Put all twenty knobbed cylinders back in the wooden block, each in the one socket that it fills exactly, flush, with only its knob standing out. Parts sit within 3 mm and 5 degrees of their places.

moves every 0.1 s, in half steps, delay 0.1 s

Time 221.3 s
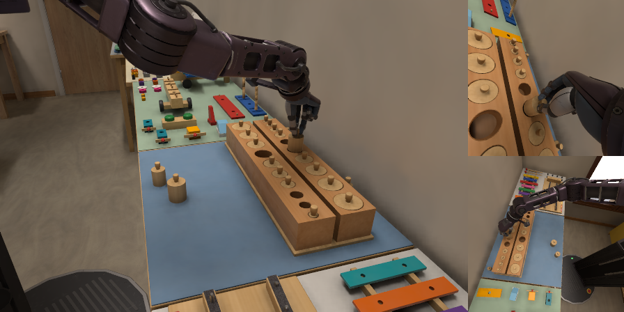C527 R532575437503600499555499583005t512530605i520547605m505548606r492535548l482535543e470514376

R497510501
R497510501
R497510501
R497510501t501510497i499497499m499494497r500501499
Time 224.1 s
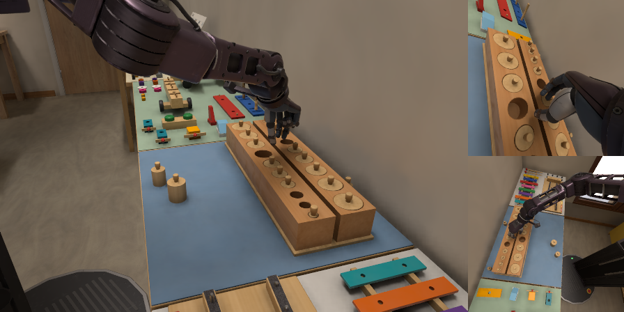C527 R518577431502600499553500585027t512519605i521559605m505559605r492535552l482533548e466512365

R387506458t500501500l500500501
R388506459501496503500l500500502
R388508459501496503500r500500501
R387510458501496503500e439490444
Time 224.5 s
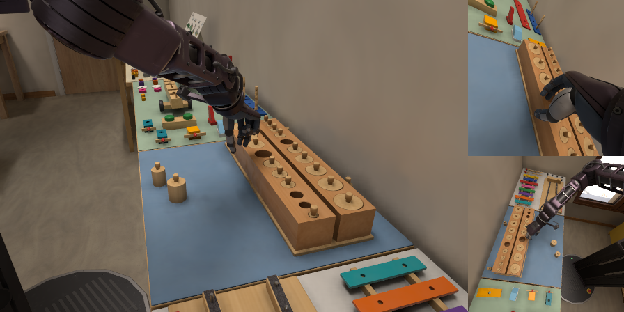C527 R495578422502600500551499586027t512520605i520559605m505559605r492534554l482533549e459503350

R389514457501496503500e425504449
R392516456499496502500r500499501
R401518461
R425522471499498502500
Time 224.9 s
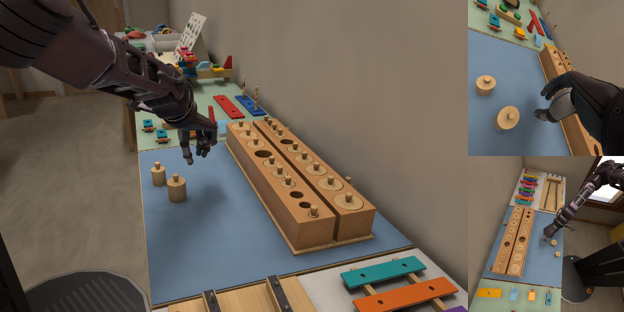C527 R473580413501600501549499587027t512520605i520559605m505559605r492534555l482533550e444503339

R453524483499498502500
R479518494
hold
R499500502
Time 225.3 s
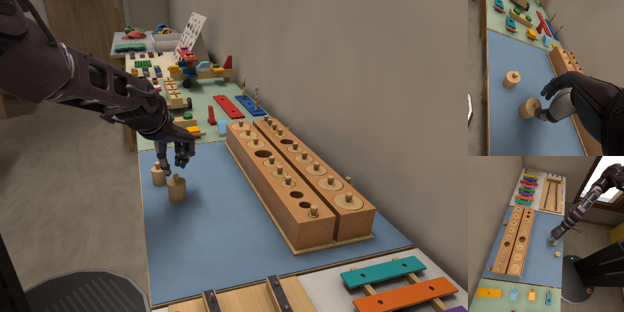C527 R464584410500600500548499588027t512520605i520559605m505559605r492534556l482533550e434505336

hold
hold
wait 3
R503502504
hold
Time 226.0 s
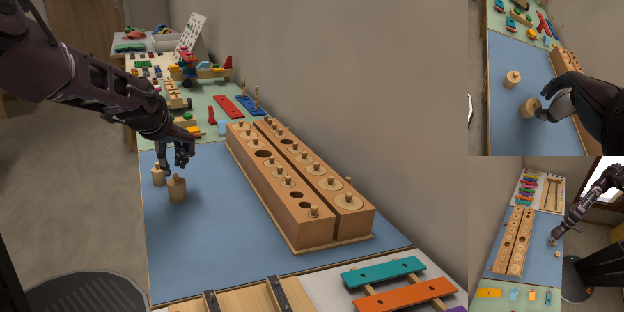C527 R464584410500600500548500588027t512520605i520559605m505559605r492534556l482533550e434505336

hold
hold
R500514504t500506500i500496501m500495500
R502530505
